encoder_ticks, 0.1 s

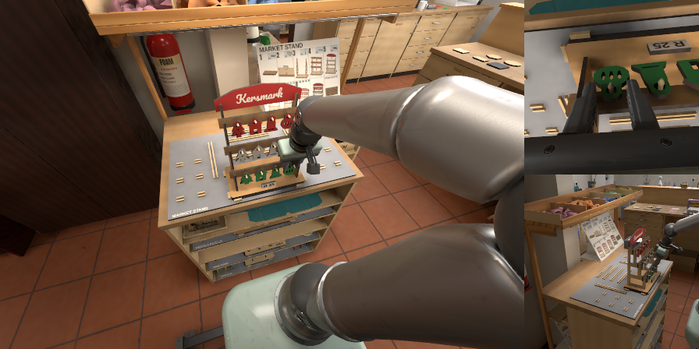R joints -26 -15 -35 133 -9 44 -4, 379 -73 107, 28 0 -96, 0 100 0, 30. Torso joints 393. Base. Camera 7 129 550, 62 -18 -76, -28 -96 0
1752,1875,1653,3557,1950,2552,2008,30,393,0,0,2048

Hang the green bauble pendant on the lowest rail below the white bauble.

1752,1875,1653,3557,1950,2552,2008,35,393,0,0,2048
